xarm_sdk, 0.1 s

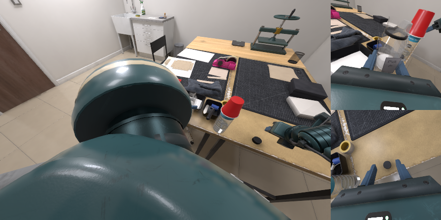R 585 155 883, 52 38 -77, 55 -83 -4, 54. L 342 444 868, 96 -18 -22, -19 -98 -1, 46. Camera 54 75 1303, 21 64 -74, 95 -32 0
right.set_servo_cartesian([585.0, 155.5, 883.4, -176.9, -39.9, 31.5])
right.set_gripper_position(414)
left.set_servo_cartesian([342.0, 444.0, 868.5, -176.4, -77.4, -14.4])
left.set_gripper_position(353)

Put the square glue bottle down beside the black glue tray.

right.set_servo_cartesian([585.0, 155.4, 883.4, -176.9, -39.9, 31.5])
left.set_gripper_position(280)
